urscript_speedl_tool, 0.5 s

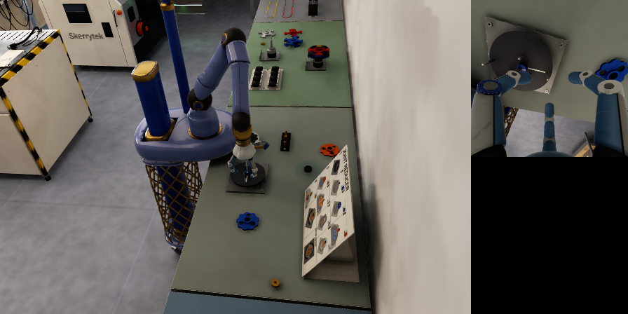R -61 1134 1247, 0 100 1, -41 1 -91, 67, tips 0 -41 144, 36 21 144, -37 21 144. Base. Camera 1249, -6 65 76, 100 9 0

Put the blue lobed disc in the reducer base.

speedl(in_tool([0.075, 0.220, 0.020, -0.03, 0.00, -1.62]), a=5)
rq_move(133)
set_thumb([0.000, -0.001, -0.001])
set_index([0.000, 0.000, 0.000])
set_middle([0.000, 0.000, 0.000])
set_base([0.000, 0.000, 0.000])
